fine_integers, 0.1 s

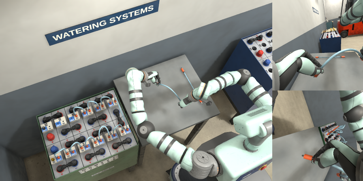R 421 103 1024, 38 -19 -91, -9 97 -24, 0, tips 13 32 104, 13 47 106, 5 38 53. L 578 177 1055, -44 -31 -84, -50 86 -6, 0, tips 11 -32 105, 13 -48 107, 5 -38 52. Base. Camera 9 626 2394, 39 -21 -90, -44 -90 2
42104,10329,102415,-1846,27461,-3048,0,1284,3157,10401,1348,4708,10603,536,3793,5279,57758,17682,105496,6489,-25170,2734,0,1147,-3184,10538,1321,-4763,10660,536,-3842,5239,0,0,0

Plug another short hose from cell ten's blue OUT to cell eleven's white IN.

42413,10692,103324,-200,26714,-4228,0,1978,7322,7438,2441,300,7000,534,3790,5212,57741,17674,105497,6491,-25172,2731,0,1570,-5864,9320,1923,-1906,9270,538,-3840,5248,-1,8,0
